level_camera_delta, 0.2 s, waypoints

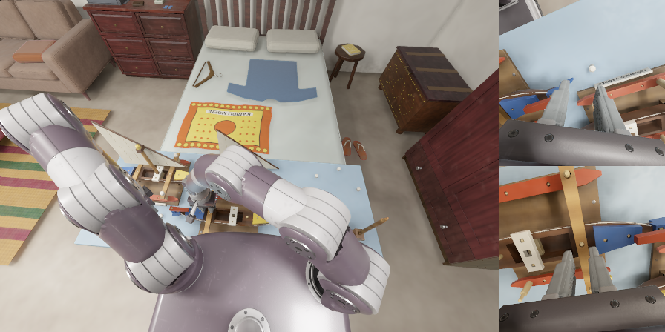R -166 771 290, -1 100 0, -100 -1 8, 23. L -386 752 281, 0 100 0, -82 0 58, 36. Base. Head 5 57. Camera 913, 0 84 54, 100 0 0

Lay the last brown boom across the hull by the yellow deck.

R500477500500500499515 L500500500500500500500 B500500500
